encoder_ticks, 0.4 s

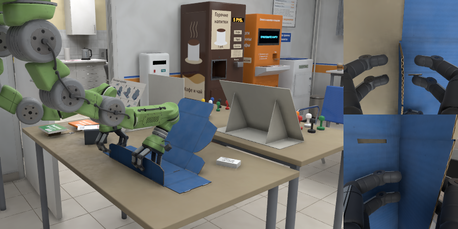R joints -8 25 27 33 109 165 -69, 465 -125 12, -54 -1 -84, -84 -5 54, 10, tips 19 -6 125, 18 20 131, -18 19 130, -18 -8 125. L joints -12 -21 61 64 139 126 -31, 462 98 38, 5 -7 -100, 100 1 5, 38, tips 19 27 131, 18 -27 131, -18 -27 131, -18 27 131. Torso joints 702. Base. Camera -209 -1155 510, 61 76 -22, 78 -62 0
1955,2333,2359,2426,3287,3926,1259,10,19,-6,125,18,20,131,-18,19,130,-18,-8,125,1907,1808,2744,2781,3632,3480,1696,38,19,27,131,18,-27,131,-18,-27,131,-18,27,131,702,0,0,2048

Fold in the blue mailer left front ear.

1955,2367,2301,2413,3301,3910,1268,15,19,-14,130,18,17,130,-18,18,130,-18,-16,130,1941,1937,2681,2695,3647,3446,1726,38,19,27,131,18,-27,131,-18,-27,131,-18,27,131,701,0,0,2048
